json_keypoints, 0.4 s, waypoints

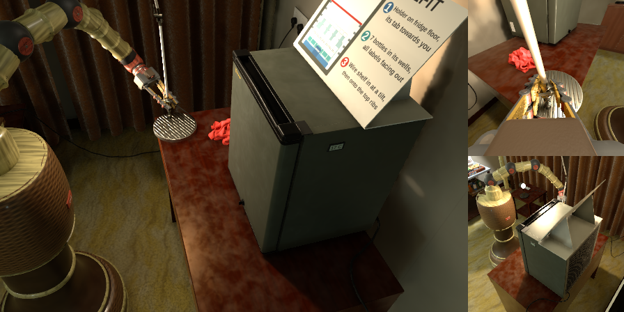R 549 455 853, 58 -66 -47, -75 -66 0, 27. Base. Camera 561 -840 1780, 15 71 -69, 98 -17 5
{"arm": {"points": [479.3, 534.2, 909.3, 567.1, 470.6, 852.7, 531.7, 439.4, 852.5]}, "base": [0.0, 0.0, 0.000]}

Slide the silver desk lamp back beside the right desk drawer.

{"arm": {"points": [495.2, 470.0, 910.4, 567.6, 392.4, 853.6, 551.8, 380.2, 853.6]}}
